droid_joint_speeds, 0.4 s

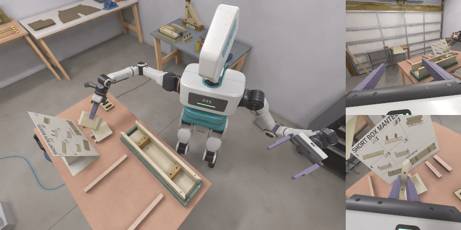R joints 116 124 -96 109 -107 68 55, 333 -685 197, 59 -31 -74, -79 -42 -46, 17. L joints -7 37 64 119 -60 90 -35, 352 372 341, 67 -74 -7, -74 -68 1, 128. Torso joints 361. Base. Camera 725 22 1015, -55 -21 -81, -32 95 -2

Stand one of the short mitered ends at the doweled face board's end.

[-0.15, -0.02, 0.24, 0.56, 0.01, 0.40, -0.15, 1.00, 0.00, 0.00, 0.00, 0.00, 0.00, 0.00, 0.00, 0.00, 0.000, 0.000, 0.000, 0.000]
